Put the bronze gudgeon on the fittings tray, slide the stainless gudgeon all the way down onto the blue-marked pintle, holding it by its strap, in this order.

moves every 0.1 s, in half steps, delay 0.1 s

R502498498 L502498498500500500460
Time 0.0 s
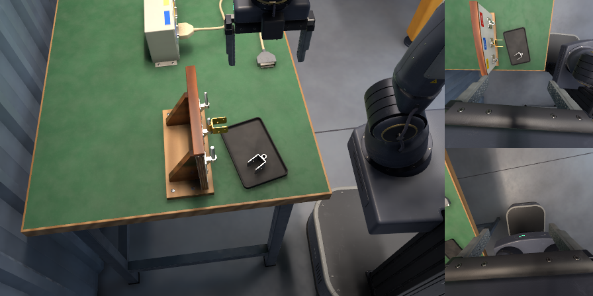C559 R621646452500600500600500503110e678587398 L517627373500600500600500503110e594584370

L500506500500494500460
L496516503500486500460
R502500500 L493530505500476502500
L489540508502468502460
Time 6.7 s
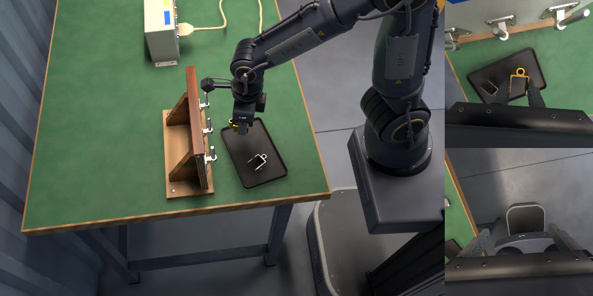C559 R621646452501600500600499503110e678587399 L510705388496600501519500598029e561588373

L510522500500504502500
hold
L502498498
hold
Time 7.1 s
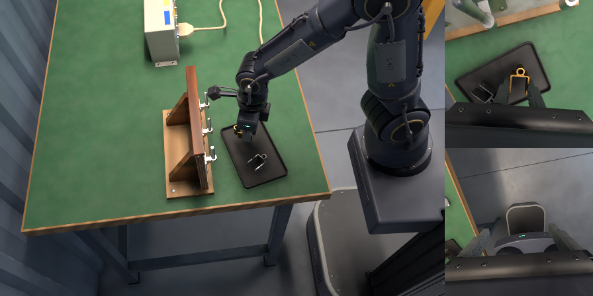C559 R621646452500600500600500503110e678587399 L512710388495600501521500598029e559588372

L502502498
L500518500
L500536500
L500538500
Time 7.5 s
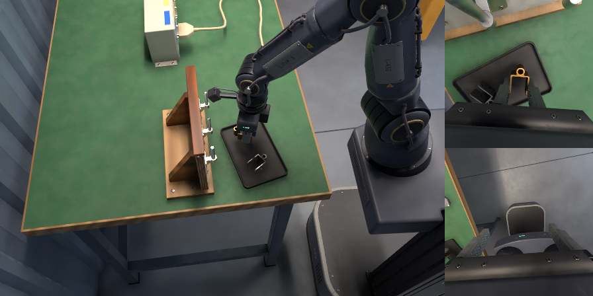C559 R621646452501600500600499503110e678587399 L511714388495600501521500598029e555590371

L502528500500500500517
L502512500
hold
L502500498
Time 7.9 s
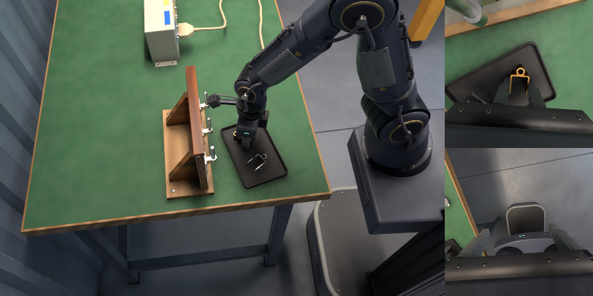C559 R621646452500600500600500503110e678587399 L511717388495600501521500598045e551592371

hold
hold
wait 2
L502476498
L503456495500500500510
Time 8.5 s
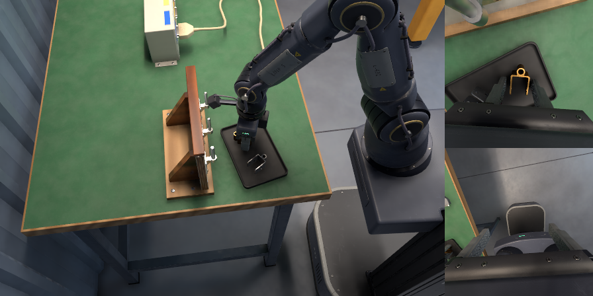C559 R621646452501600500600499503110e678587399 L511717388496600501521500598046e552591371

L504446487500506498500
L506452475499512496500
L511470452501520496500
L517490437503528493500
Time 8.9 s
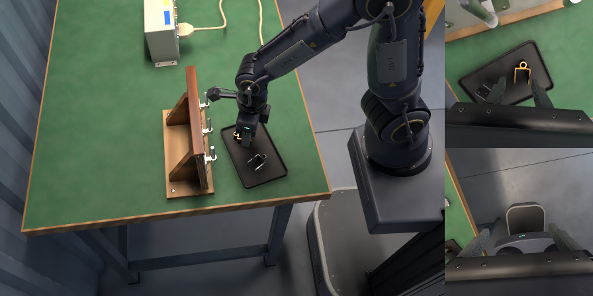C559 R621646452501600500600499503110e678587399 L512707385497600501526500596056e562587373

L517500429503532493500
L516502431503532493500
L514500443501524496500
L510500462501522496500
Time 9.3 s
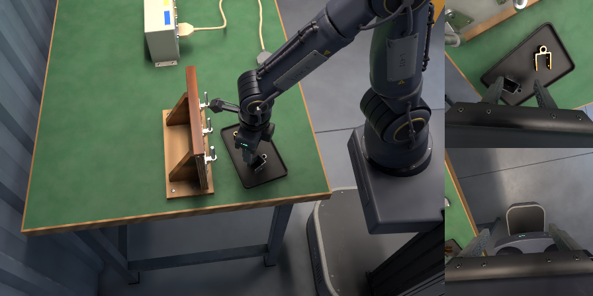C559 R621646452501600500600499503110e678587399 L515708371502600504546496589056e562587373

L507498479500536498500
L503500491500556502500
L502498500503578504500
L502498500505592503500
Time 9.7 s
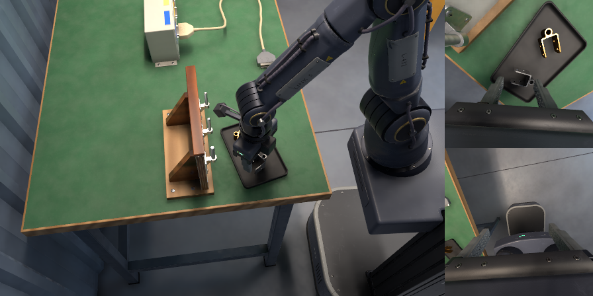C559 R621646452501600500600499503110e678587399 L516708368504600503570495571056e562587373

L502498500505602503500
L502500500503602504500
L502498498503602504500
L502498498503602504500
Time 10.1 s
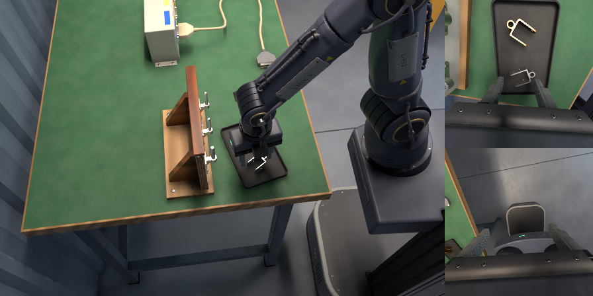C559 R621646452501600500600499503110e678587399 L516708368504600503600496508056e561588373

L502498500505602503500
L504498499505602503500
L502498500505588503500
L502498498503570504500
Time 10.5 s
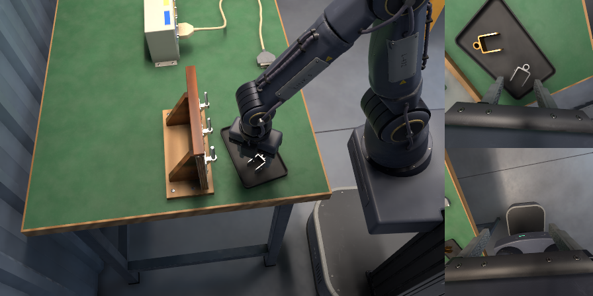C559 R621646452501600500600499503110e678587399 L516708368504600503581499441056e561587373

L502500498502542502500
hold
L502498500
hold
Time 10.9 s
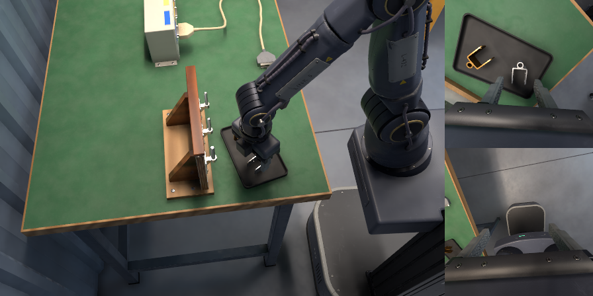C559 R621646452501600500600499503110e678587399 L516708368504600504563500422056e561588373

L502500500
L504518499
L504534499
L504542499
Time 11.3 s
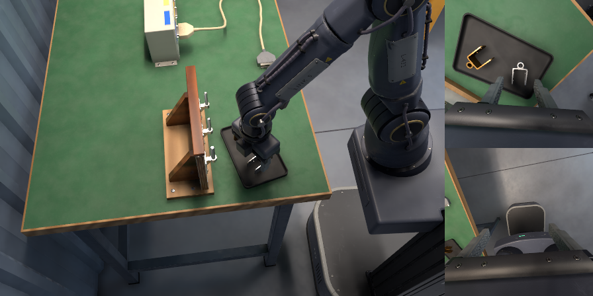C559 R621646452501600500600499503110e678587399 L516710368504600504563500423056e558589372

L502538500498500502460
L502524500498500502460
L502510500500500500460
hold
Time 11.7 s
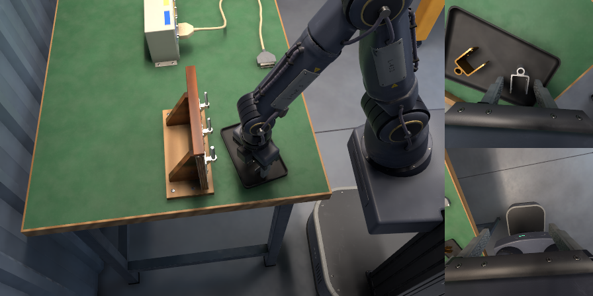C559 R621646452501600500600499503110e678587399 L516717368504600503563500423056e553591371

L502500498500500500460
L502498498500500500465
hold
hold
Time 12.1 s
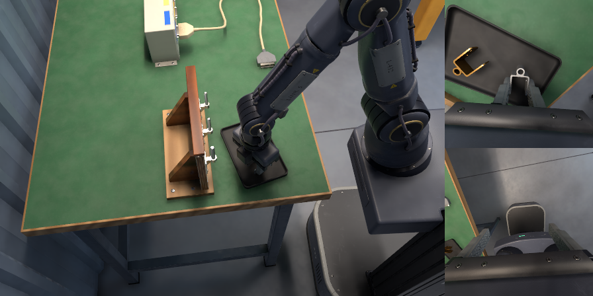C559 R621646452501600500600499503110e678587399 L516717368504600503563500423029e553591371

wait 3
L502476500
L502452500
L502444498
L502452498500496500500
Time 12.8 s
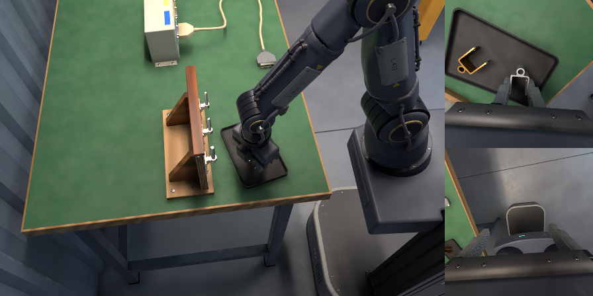C559 R621646452501600500600499503110e678587399 L516711368504600503563500423029e560588372

L502472498500472500500
L502488500498444498500
L502498500497418496500
L502498500497402496500
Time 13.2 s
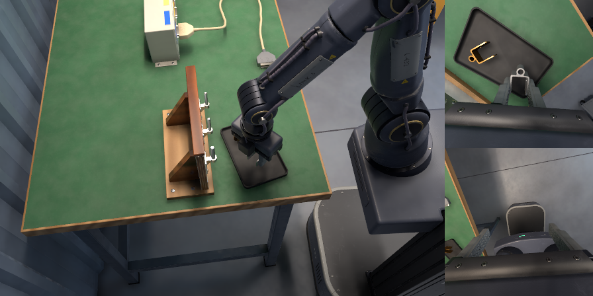C559 R621646452501600500600499503110e678587399 L516706368504600503581499442029e563587373

L502498498495394497500
L502498500495390497500
L502498500495392497500
L502500500497390496500
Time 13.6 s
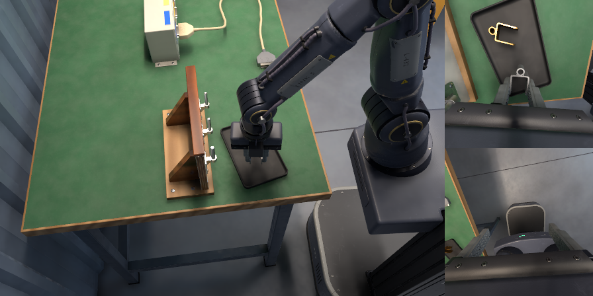C559 R621646452501600500600499503110e678587399 L516706368504600503599496512029e563587373

L502500498497390496500
L502498498495394497500
L502498500496408499500
L502494502498424498500
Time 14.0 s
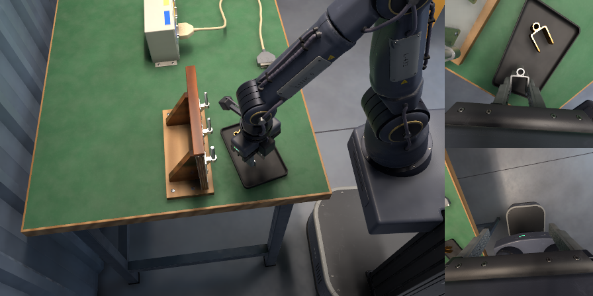C559 R621646452501600500600499503110e678587399 L516707368504600503564495577029e563587373

L497478509500446500500e516496514
L488458516500466502500
L482436525499472504500
L475422536499470504500
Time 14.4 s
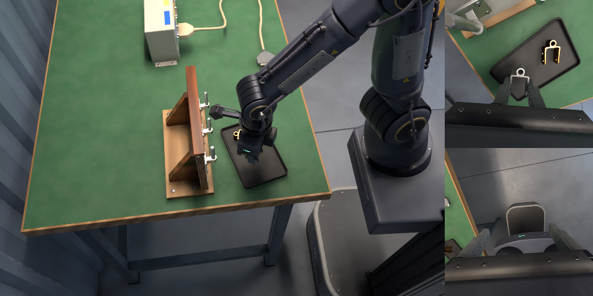C559 R621646452501600500600499503110e678587399 L514701370502600503533496594029e569586376

L467422537499466504500
L457428537499464506500
L449438536499464506500
L442448533499466504500
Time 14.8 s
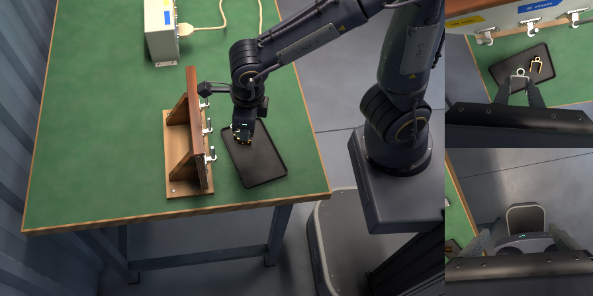C559 R621646452501600500600499503110e678587399 L507686378498600502510498599029e574585377

L446462528499470504500
L453474521499474504500
L472496512499484504500
L487514506
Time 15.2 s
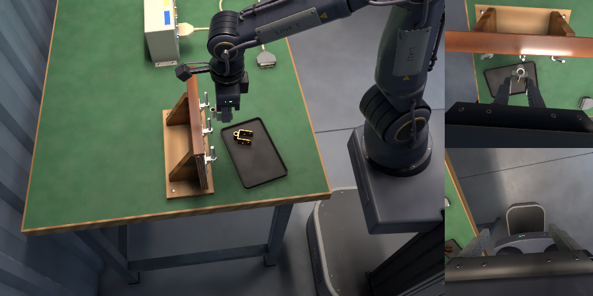C559 R621646452501600500600499503110e678587399 L496679384495600500490500600029e568586375

L496516503
L500506500
L502498498500500500500
hold
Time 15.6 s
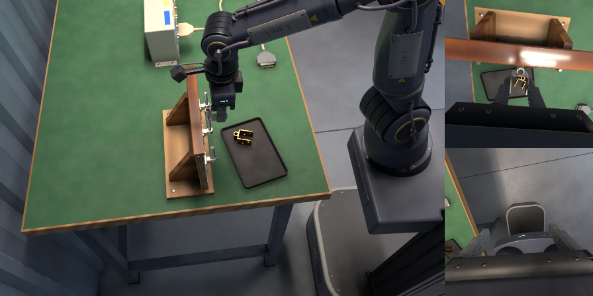C559 R621646452501600500600499503110e678587399 L495682384495600499489500599029e567586375

L502500498
L504508499
L504514499
L504518499
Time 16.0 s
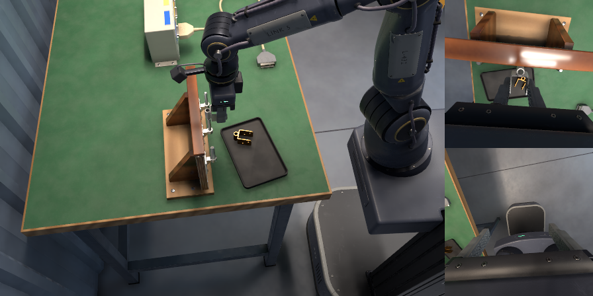C559 R621646452501600500600499503110e678587399 L495683384495600499489500599029e566586374

L502518498
L502526498
L502532498
L502538498500498500500
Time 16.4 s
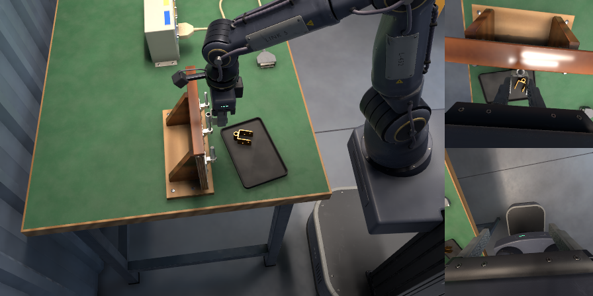C559 R621646452501600500600499503110e678587399 L495688384495600499489500599029e563587373

L502536498
L502528498
L502520498
hold
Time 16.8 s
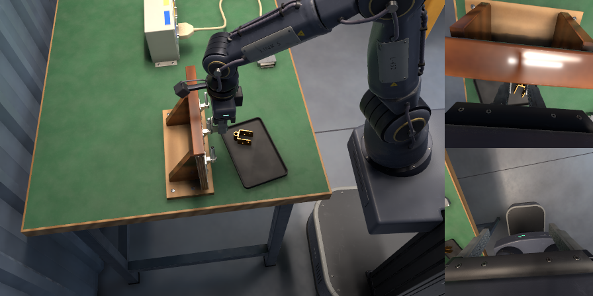C559 R621646452501600500600499503110e678587399 L495695384495600499488500599029e559589372

L502502498
hold
hold
L502500498500500500527
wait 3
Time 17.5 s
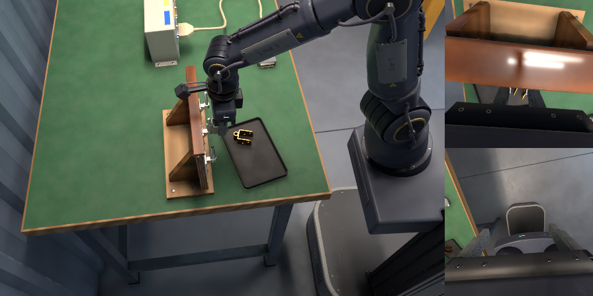C559 R621646452501600500600499503110e678587399 L495696384495600499488500599029e559589372

hold
hold
L504498499
hold
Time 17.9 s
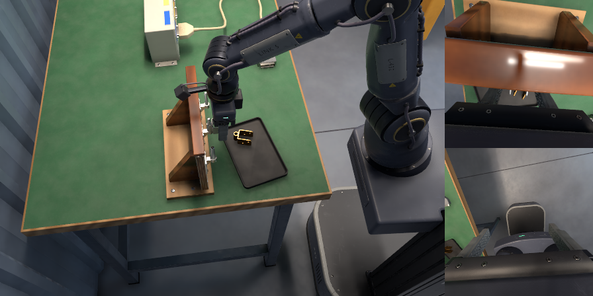C559 R621646452501600500600499503110e678587399 L495696384495600499488500599056e559589372

L506488499
L514470500
L527450502
L543438504
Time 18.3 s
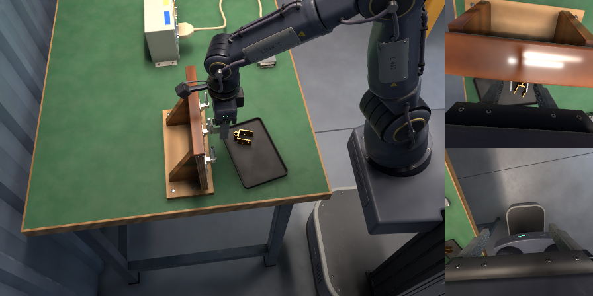C559 R621646452501600500600499503110e678587399 L497692384495600499488500599056e564587374

L553432504e584482536
L559432505
L553444504
L541456504
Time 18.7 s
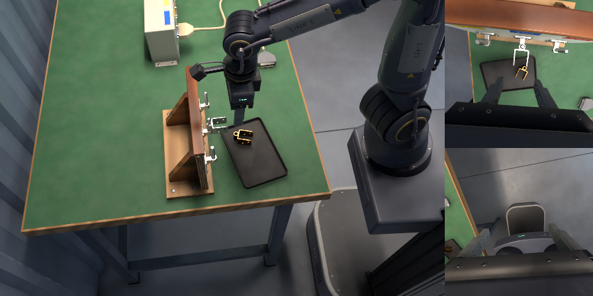C559 R621646452501600500600499503110e678587399 L507679386494600499488500599056e581584380

L524474500
L512490498
hold
L502498500
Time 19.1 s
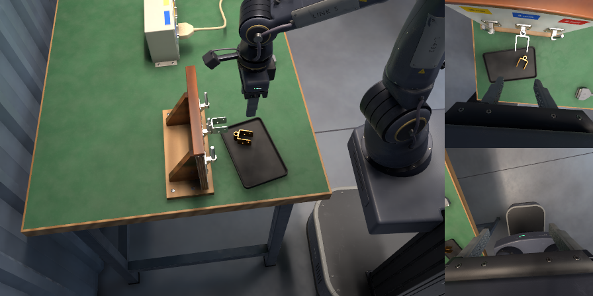C559 R621646452501600500600499503110e678587399 L511675386495600499488500599056e586584381

hold
hold
hold
hold
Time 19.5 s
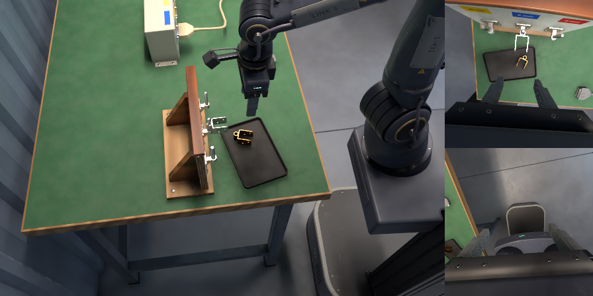C559 R621646452501600500600499503110e678587399 L511675386495600499488500599056e586584381

hold
hold
hold
hold
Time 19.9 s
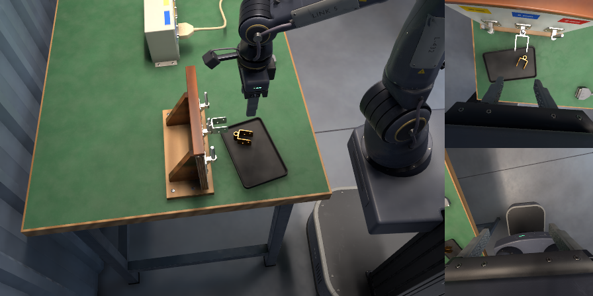C559 R621646452501600500600499503110e678587399 L511675386495600499488500599056e586584381

done
